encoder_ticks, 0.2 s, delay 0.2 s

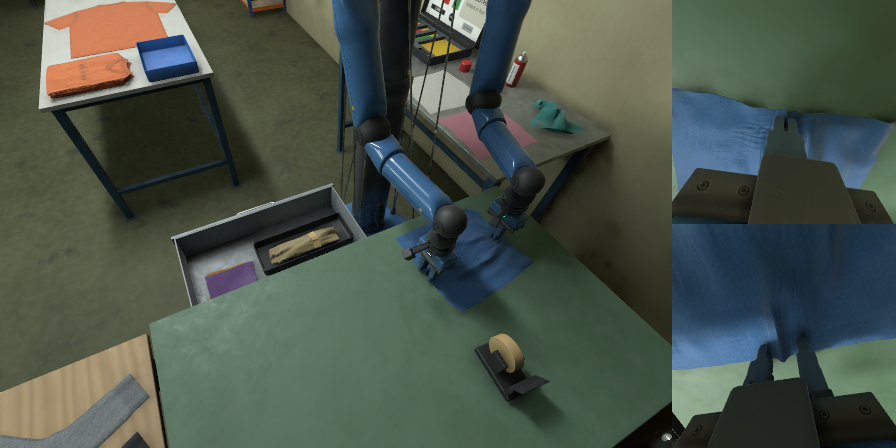R joints -14 15 73 0 -89 -89, 513 -109 171, 0 0 -100, 98 22 -1, 31. L joints -11 4 88 0 -92 113, 455 146 171, 0 0 -100, 98 22 0, 3. Torso joints 798. Base. Camera 914 -516 1007, -59 20 -78, 30 95 2
1891,2223,2881,2047,1037,1036,31,1928,2096,3047,2047,1003,3337,3,798,0,0,2048

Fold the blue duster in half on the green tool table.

1891,2223,2874,2048,1043,1036,28,1929,2097,3041,2048,1005,3336,5,797,0,0,2048
